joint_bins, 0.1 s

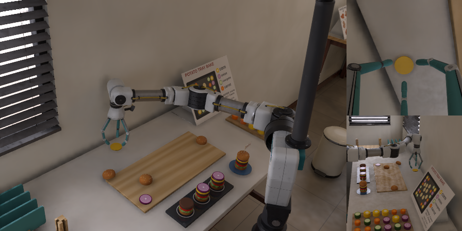R joints 93 18 -81 52 82 -94 -72, 784 -182 40, 0 0 -100, -26 97 0, 67, tips 0 -40 199, 34 20 199, -35 20 199. Torso joints 267. Base. Camera 229 1112 1113, 18 -82 -54, -96 -27 9

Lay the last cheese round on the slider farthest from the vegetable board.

125 128 128 127 127 131 128 98 128 128 128 128 128 128 128 128 128 128 128 128 128
